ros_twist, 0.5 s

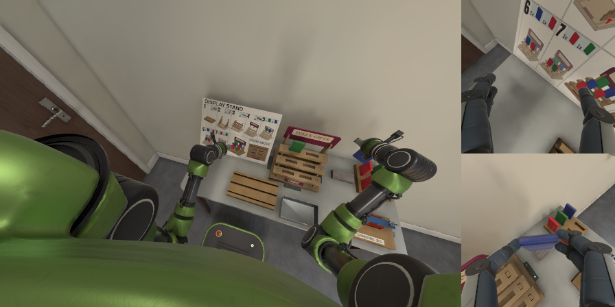R 588 -425 275, 56 -44 -70, -59 -80 3, 53, tips 0 -35 145, 12 36 147, -12 34 147. L 501 228 111, 47 33 -82, 57 -82 0, 126, tips 0 75 145, 12 -74 147, -12 -74 147. Base. Camera 98 20 808, 49 16 -86, 30 -95 0

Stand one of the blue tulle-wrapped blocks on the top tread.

right_twist: {linear: {x: 0.011, y: 0.186, z: -0.048}, angular: {x: 0.03, y: 0.04, z: 0.70}}
right_gripper: {position: 0.038}
right_thumb: {thumb_x: 0.000, thumb_y: 0.000, thumb_z: 0.000}
right_index: {index_x: 0.000, index_y: 0.000, index_z: 0.000}
right_middle: {middle_x: 0.000, middle_y: 0.000, middle_z: 0.000}
left_twist: {linear: {x: 0.000, y: 0.000, z: 0.000}, angular: {x: 0.00, y: 0.00, z: 0.00}}
left_gripper: {position: 0.126}
left_thumb: {thumb_x: 0.000, thumb_y: 0.000, thumb_z: 0.000}
left_index: {index_x: 0.000, index_y: 0.000, index_z: 0.000}
left_middle: {middle_x: 0.000, middle_y: 0.000, middle_z: 0.000}
cmd_vel: {linear: {x: 0.000, y: 0.000}, angular: {z: 0.000}}
